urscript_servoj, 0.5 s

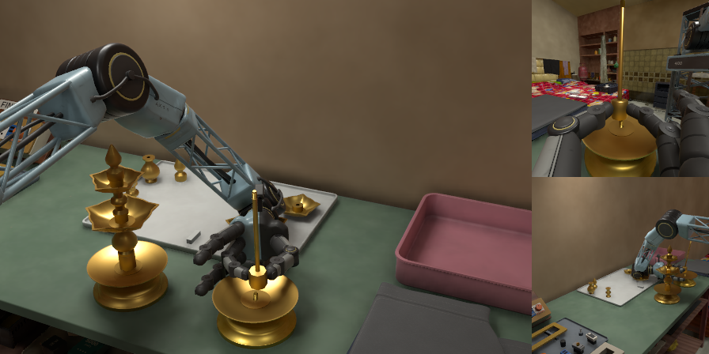R joints -30 79 -23 70 -28 115 -123, 635 19 92, -64 -76 10, -77 64 -2, 19, tips 0 -23 175, 30 95 176, 0 19 177, -30 97 176. Torso joints 487. Base. Camera 47 -746 780, 55 69 -46, 78 -63 -2
servoj([-0.5279, 1.3751, -0.3979, 1.2262, -0.4835, 2.0081, -2.1504])
rq_move(223)
set_thumb([0.000, -0.023, 0.175])
set_index([0.030, 0.095, 0.176])
set_middle([0.000, 0.019, 0.177])
set_ring([-0.030, 0.097, 0.176])
set_torso([0.487])
set_base([0.000, 0.000, 0.0000])

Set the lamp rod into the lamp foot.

servoj([-0.5294, 1.3590, -0.3992, 1.2367, -0.4909, 2.0125, -2.1546])
rq_move(248)
set_thumb([0.000, 0.003, 0.163])
set_index([0.030, 0.095, 0.177])
set_middle([0.000, -0.021, 0.154])
set_ring([-0.030, 0.098, 0.176])
set_torso([0.488])
set_base([0.000, 0.000, -0.0002])
